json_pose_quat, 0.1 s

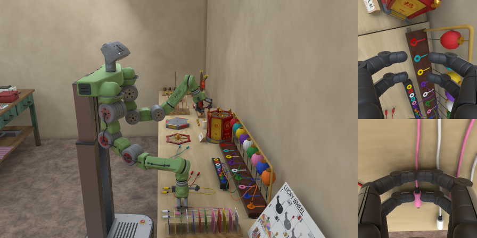R 473 -384 -2, 2 3 -100, 5 -100 -3, 0, tips 18 -6 131, 18 5 131, -18 11 129, -18 -11 129. L 597 356 298, 49 16 -86, 87 -11 48, 28, tips 18 22 131, 18 -22 131, -18 -22 131, -18 22 131. Base. Camera 564 -1801 1019, -7 94 -34, 100 8 0
{"right": {"position": [0.473, -0.384, -0.002], "rotation": [0.016, -0.999, -0.027, -0.012], "gripper": 0.000, "thumb": [0.018, -0.006, 0.131], "index": [0.018, 0.005, 0.131], "middle": [-0.018, 0.011, 0.129], "ring": [-0.018, -0.011, 0.129]}, "left": {"position": [0.597, 0.356, 0.298], "rotation": [0.114, 0.705, 0.657, 0.242], "gripper": 0.028, "thumb": [0.018, 0.022, 0.131], "index": [0.018, -0.022, 0.131], "middle": [-0.018, -0.022, 0.131], "ring": [-0.018, 0.022, 0.131]}, "base": [0.000, 0.000, 0.000]}

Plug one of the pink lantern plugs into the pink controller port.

{"right": {"position": [0.473, -0.384, 0.004], "thumb": [0.018, 0.017, 0.109], "index": [0.018, -0.029, 0.097], "middle": [-0.018, -0.020, 0.102], "ring": [-0.018, 0.021, 0.102]}}
